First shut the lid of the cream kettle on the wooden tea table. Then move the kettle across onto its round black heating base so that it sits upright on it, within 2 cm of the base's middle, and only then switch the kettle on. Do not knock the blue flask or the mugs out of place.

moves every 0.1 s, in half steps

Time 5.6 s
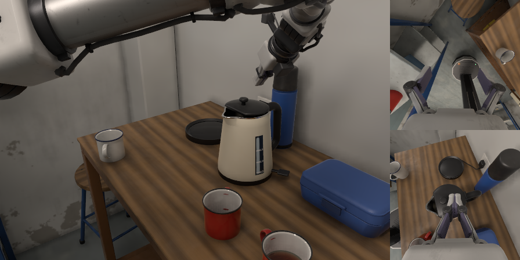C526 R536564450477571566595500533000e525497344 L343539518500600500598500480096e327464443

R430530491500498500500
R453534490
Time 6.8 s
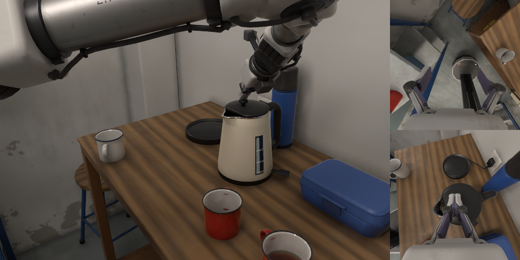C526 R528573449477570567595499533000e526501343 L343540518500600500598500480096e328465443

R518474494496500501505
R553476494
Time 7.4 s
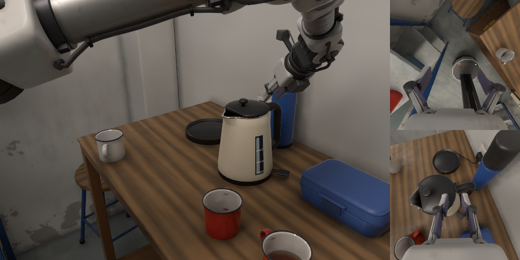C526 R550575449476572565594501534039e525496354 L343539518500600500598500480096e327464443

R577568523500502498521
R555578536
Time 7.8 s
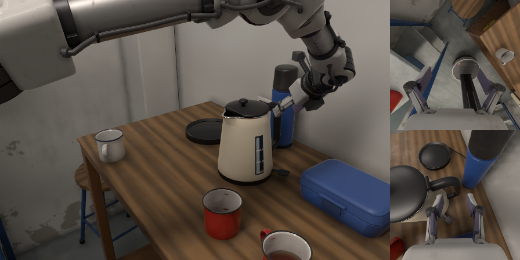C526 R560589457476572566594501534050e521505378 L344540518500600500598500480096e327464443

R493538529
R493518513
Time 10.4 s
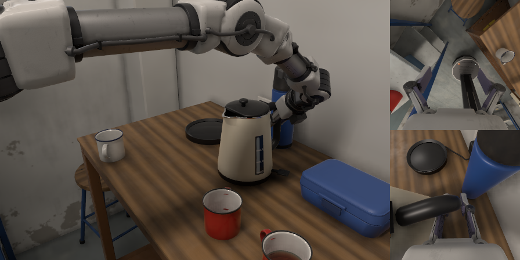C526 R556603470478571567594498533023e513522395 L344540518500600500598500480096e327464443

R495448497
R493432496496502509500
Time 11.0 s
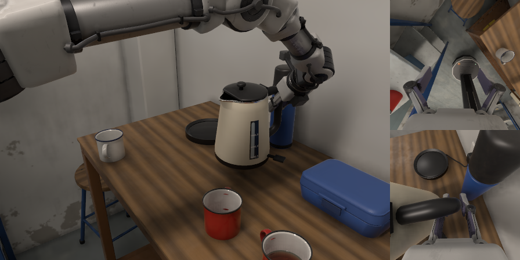C526 R556590470478571567595499533023e515510391 L343539518500600500598500480096e327463443

hold
hold
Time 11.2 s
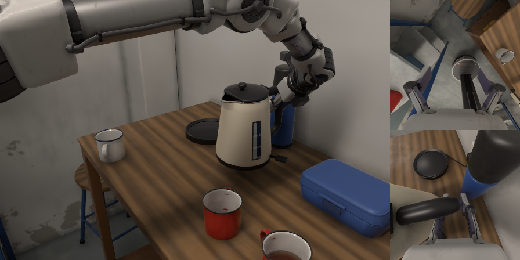C526 R556591471478571567594499533024e515510391 L344540518500600500598500480096e327464443

hold
R492486492
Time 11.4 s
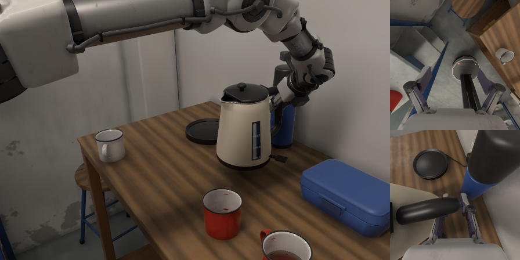C526 R556591471478571567595499533024e515510391 L344540518500600500598500480096e327463443

hold
R487490495496502509500
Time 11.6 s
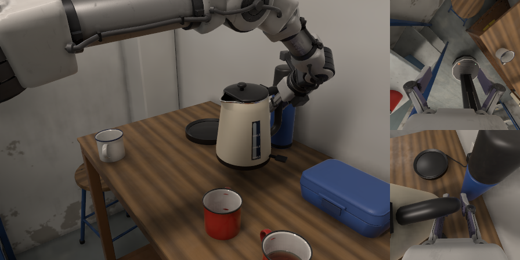C526 R556591471478571567595499533024e515510391 L343540518500600500598500480096e327463443

R477490501496506509500
R463490507496510509500
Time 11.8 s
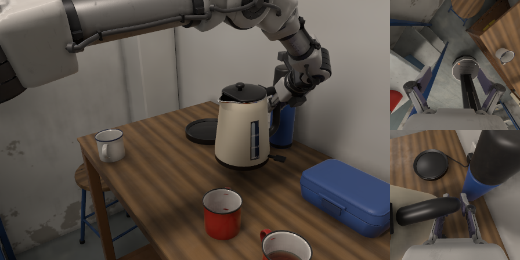C526 R555591471479571567595499531024e515509391 L344540518500600500598500480096e327463443

R453486515493514513500
R446484528492518515500
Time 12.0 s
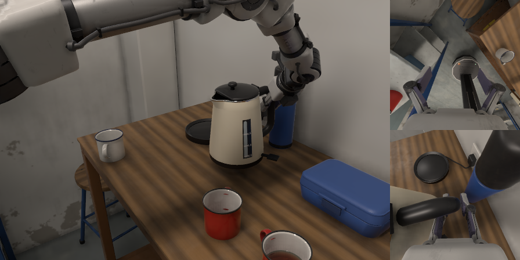C526 R550591474482572567597501526024e514505391 L344540518500600500598500480096e327464443

R444484542492524515500
R448484561493528513500
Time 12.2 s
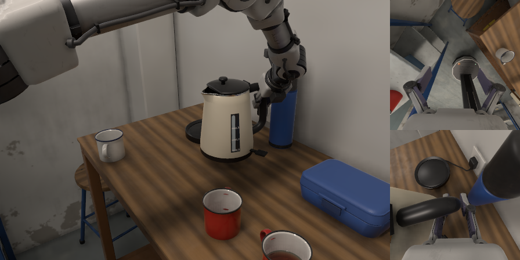C526 R545590479486573568599503517024e512502393 L343540518500600500598500480096e327463443

R456484578493532511500
R465484592494536509500
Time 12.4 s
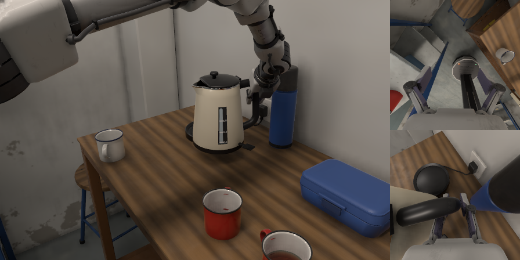C526 R542590487493574567600503506024e508500399 L343540518500600500598500480096e327464443

R474486599496538509500
R480488590496538509500
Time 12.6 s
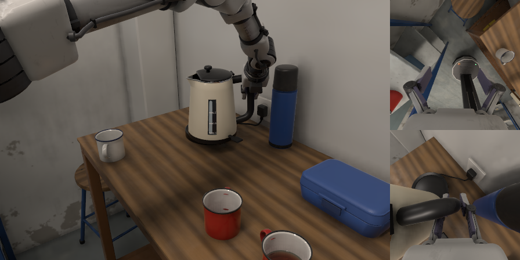C526 R540590498502575566600504493024e502502407 L343540518500600500598500480096e327463443

R488490575498536510500
R493490554498532508500
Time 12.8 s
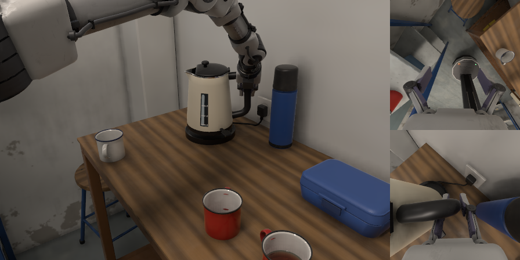C526 R539590505509576564598504481024e496505413 L343540519500600500598500480096e327463442

R495492538500526508500
R497490522500520508500
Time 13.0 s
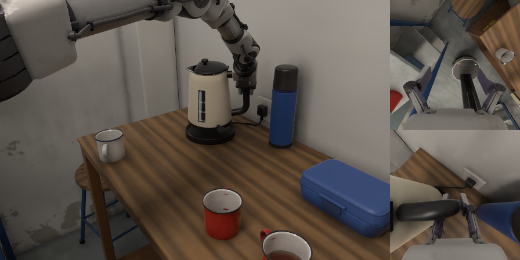C526 R539591509515577562596503473024e493508417 L343540518500600500598500480096e327463442

R497490514502516509500
R497488505502512509500
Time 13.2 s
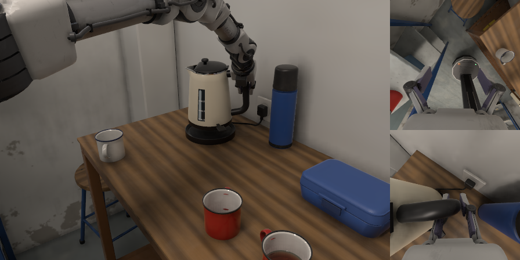C526 R539591511518577561595503468024e491510419 L344540518500600500598500480096e327463442

R496488499504508509500
hold
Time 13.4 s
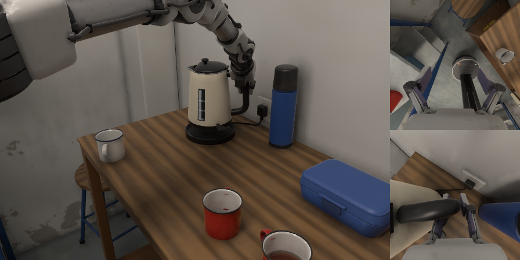C526 R539591512520577561594503466024e490511419 L343540518500600500598500480096e327463442

R495486495
R494486492505500512500
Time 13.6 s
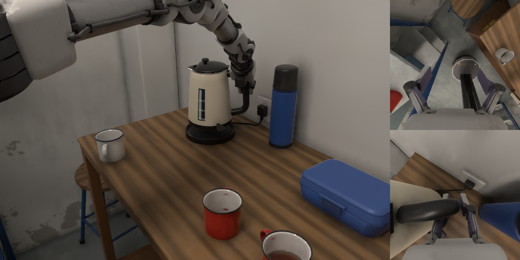C526 R539591512520577561594503466024e490511419 L344540518500600500598500480096e327463442

hold
R494488492
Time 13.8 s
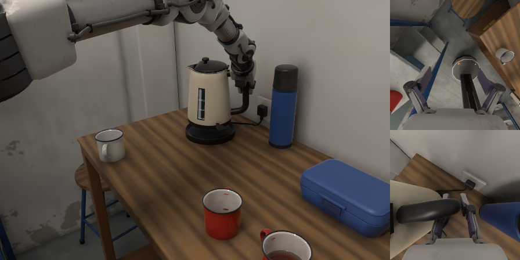C526 R539591512519576562594505466024e490510419 L343540518500600500598500480096e327463442

R494488492504502509500
hold
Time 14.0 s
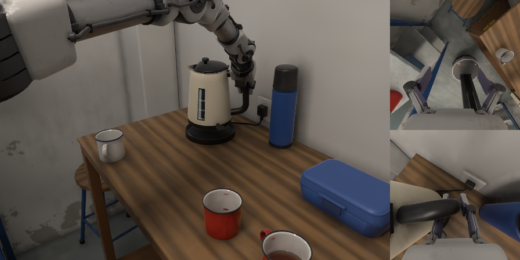C526 R539591512519576562594505466024e490510419 L344540518500600500598500480096e327463442

hold
hold
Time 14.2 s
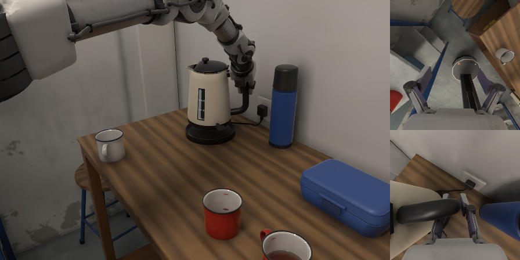C526 R539591512519576562594505465024e490510419 L343540518500600500598500480096e327463442

hold
hold
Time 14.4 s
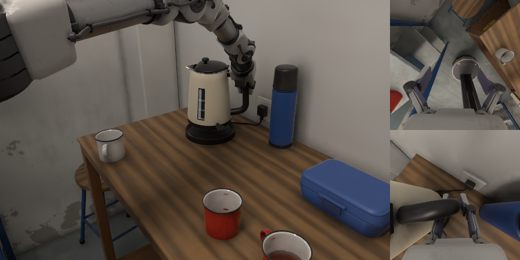C526 R539591512519576562594505465024e490510419 L343540518500600500598500480096e327463442

R494484490
hold
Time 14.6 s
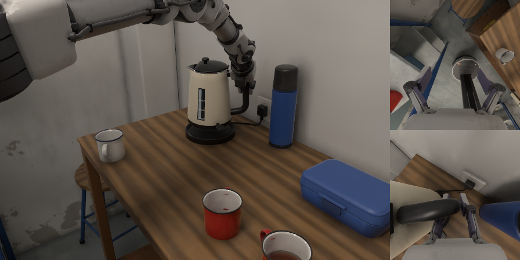C526 R539591511519576562594505465024e490510419 L344540518500600500598500480096e327463442

hold
R492488492503500511500
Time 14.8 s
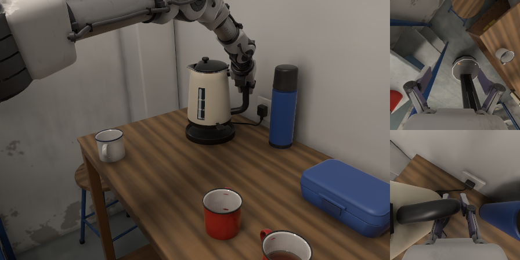C526 R539591511519576562594505465024e491509419 L343540518500600500598500480096e327463442

hold
hold
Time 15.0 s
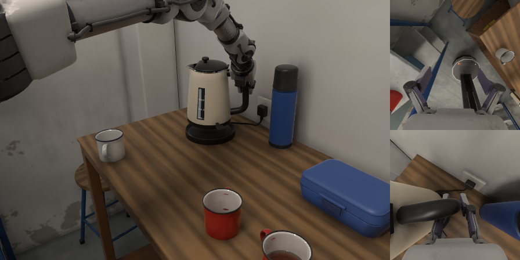C526 R539591511519576563594506466024e491509419 L344540518500600500598500480096e327463442

R494494490500500508500
R495502488496500507500
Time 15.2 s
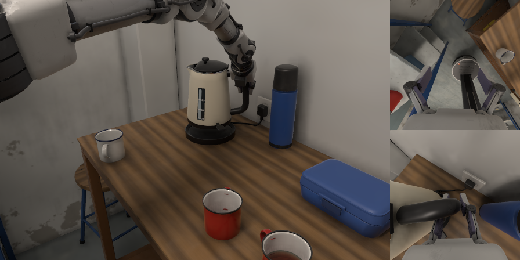C526 R539591511519576562594505466024e491509419 L343540518500600500598500480096e327463442

R495512488494500507500
R495514488494500507500
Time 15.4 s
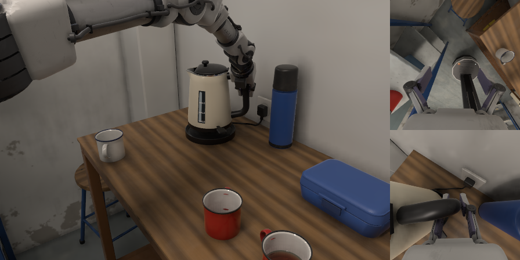C526 R539594511520578560594503466024e490511419 L343540518500600500598500480096e327463442

R493516488
R492512490
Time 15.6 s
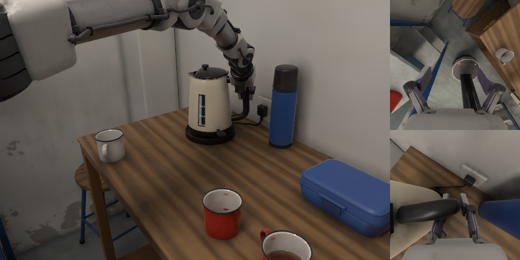C526 R539596510520579558594502466024e490513420 L344540518500600500598500480096e327463442

R494508490500500510500
R494506492
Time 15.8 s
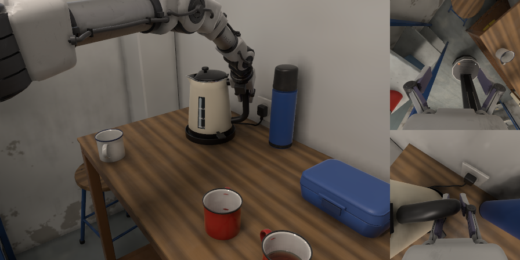C526 R539598510519579558594502466024e490515420 L344540518500600500598500480096e327463442

R494498492502502509500
R493500494500502498525
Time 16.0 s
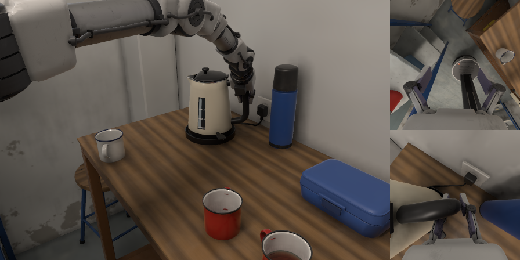C526 R539599510520579558594502465024e489517420 L343540518500600500598500480096e327463442

hold
hold
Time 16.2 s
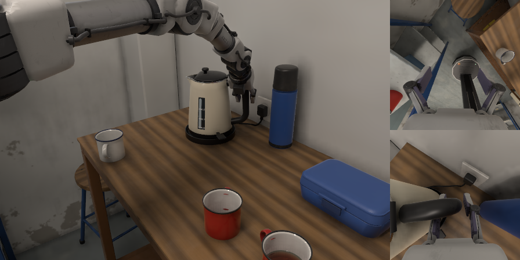C526 R539598510522579557594499465048e489516421 L343539518500600500598500480096e327463442

hold
hold
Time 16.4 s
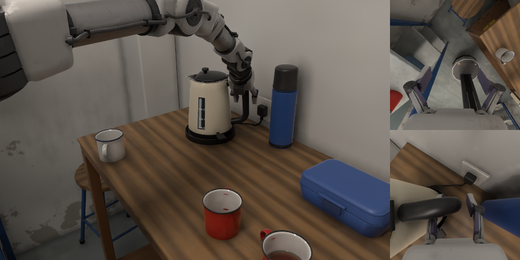C526 R539599510521579557594500465050e489517421 L343540518500600500598500480096e328463443

hold
hold
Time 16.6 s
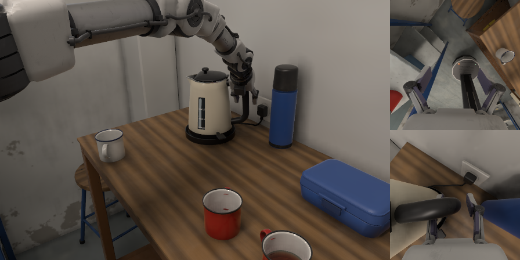C526 R539599510521579557594501465050e489518420 L343540518500600500598500480096e328464443

hold
hold
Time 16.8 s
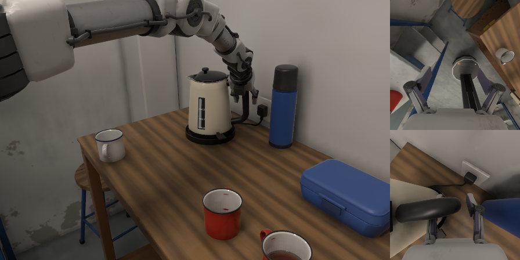C526 R539599510521579557594501465050e489517420 L343540518500600500598500480096e328464443

hold
R499498498
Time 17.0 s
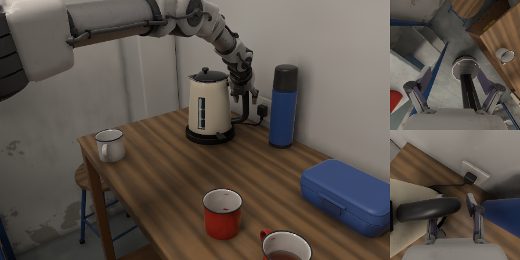C526 R539599510521579557594501465050e489517420 L343540518500600500598500480096e328464443

R499500498
hold
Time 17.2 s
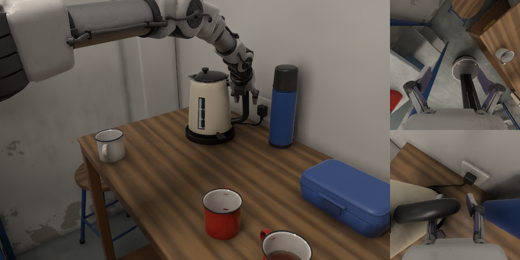C526 R539600510521579557594501465050e489518421 L343540518500600500598500480096e328464443

hold
hold
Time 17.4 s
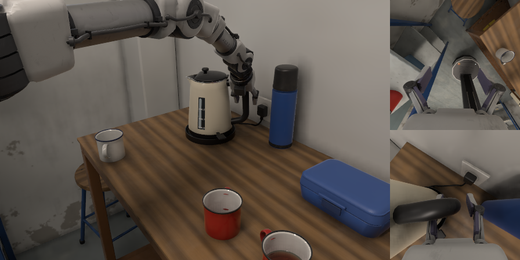C526 R539600510521579557594501465050e489518421 L343540518500600500598500480096e328464443

R491476479
R482458463
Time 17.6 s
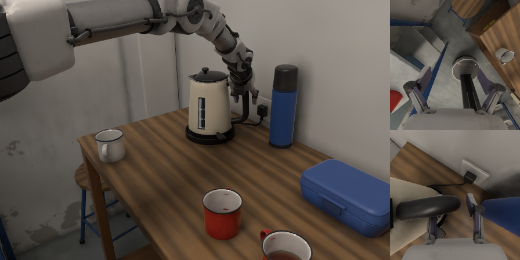C526 R539598508521579557594501465050e489516420 L343540518500600500598500480096e327464443

R476440449
R470446445495500497464
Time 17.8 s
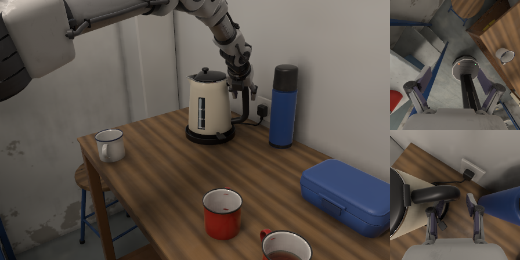C526 R536592503521579557594501465050e491505417 L343540518500600500598500480096e328463443

R463480450487500493500
R457522458482498489500
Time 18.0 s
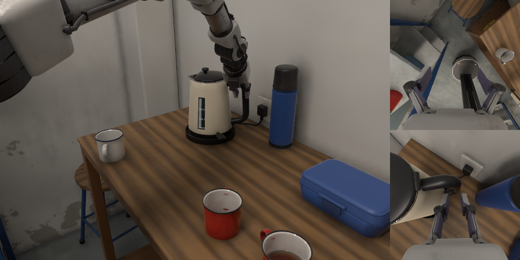C526 R533591499523581554594496465014e491497415 L343539518500600500598500480096e327464443

R451548465479498486475
R450554467479496486500
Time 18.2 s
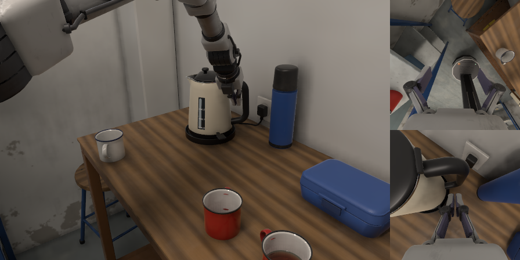C526 R529597496526583548594490467000e489497417 L343540518500600500598500480096e327464443

R445556466477496484500
R446556462479496485500
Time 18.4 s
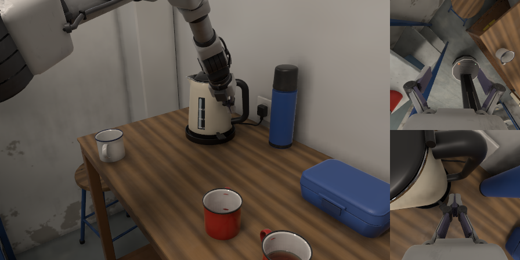C526 R524602493530586542594483469000e486497419 L343540518500600500598500480096e328464443

R449552463483496486500
R462540470488496491500
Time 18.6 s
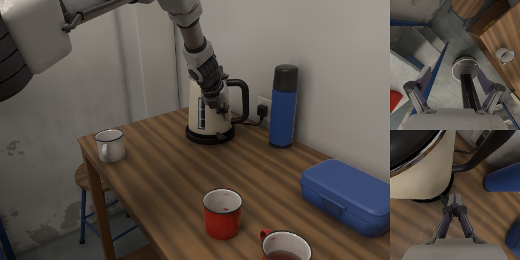C526 R520607490533586538593477472000e483499422 L343540518500600500598500480096e328464443

R478522482493498494500
hold
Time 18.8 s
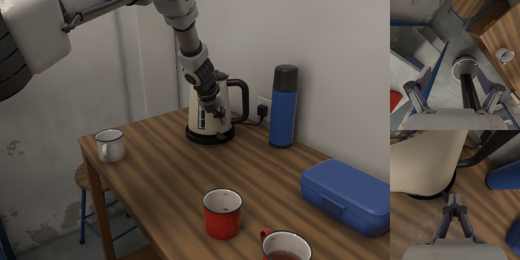C526 R518609490534586537593475473000e481500423 L343540518500600500598500480096e328464443

R496500493
hold
hold
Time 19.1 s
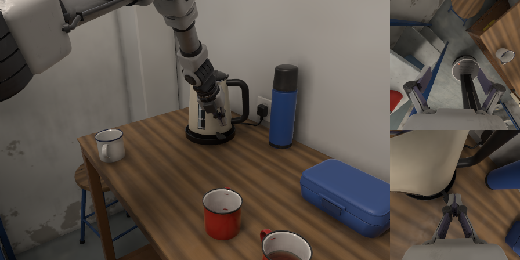C526 R518610489534586537593475473000e481500423 L343540518500600500598500480096e328464443

hold
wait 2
R496500493
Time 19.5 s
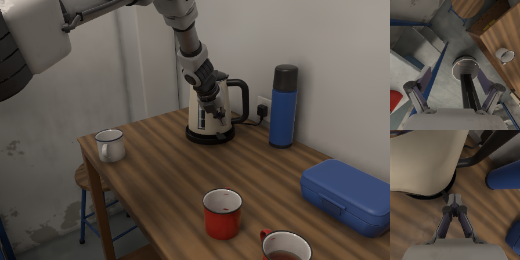C526 R518609489534587537593475473000e481500423 L343540518500600500598500480096e328464443

hold
hold
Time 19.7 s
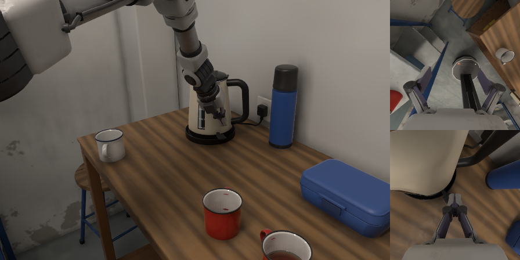C526 R518610489534587537593475473000e481500423 L343540518500600500598500480096e328464443

hold
R496518493500502500500
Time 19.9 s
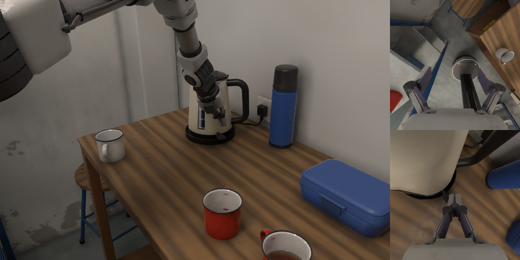C526 R518610489534586537593475473000e481500423 L343540518500600500598500480096e328464443

R496538491
R496548493
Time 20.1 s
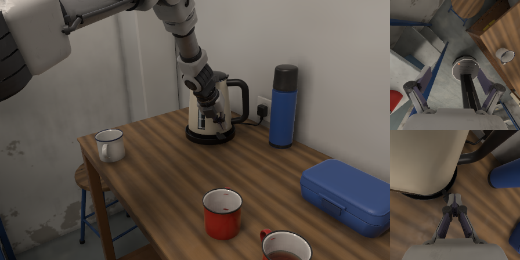C526 R518615489534587536593475472000e481503424 L343540518500600500598500480096e328464443

R497542495
R497534495
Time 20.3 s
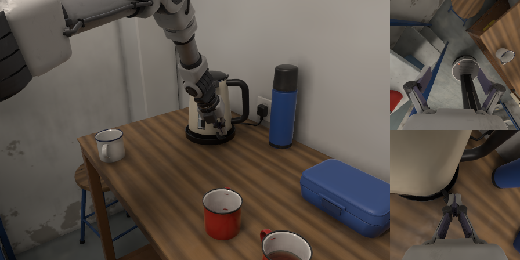C526 R518619489534587536593475472000e480507425 L343540518500600500598500480096e328464443

R496530493
R496520493
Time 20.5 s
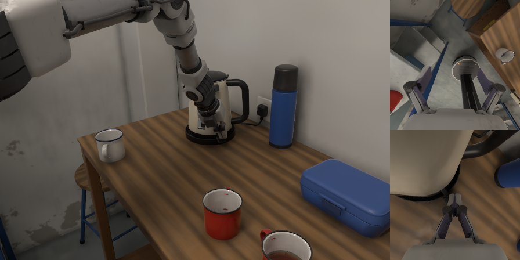C526 R518622489534587536593475472000e480510426 L343540518500600500598500480096e328464443

hold
R497502495
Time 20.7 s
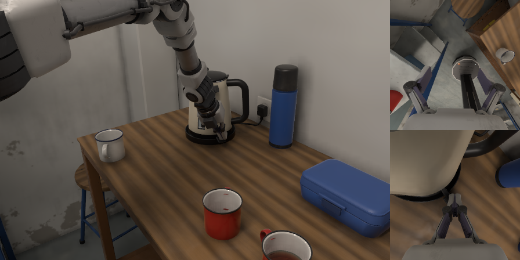C526 R518622489534587536593475472000e480511426 L343540518500600500598500480096e328464443

hold
hold
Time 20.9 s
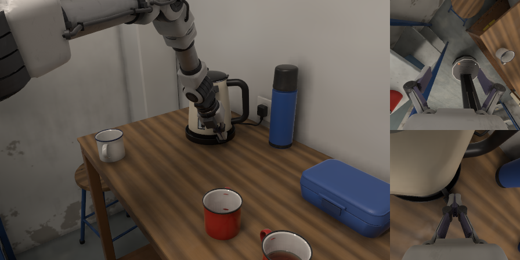C526 R518622489534587536593475472000e480511426 L343540518500600500598500480096e328464443

hold
R497474495
R496446493500500500524
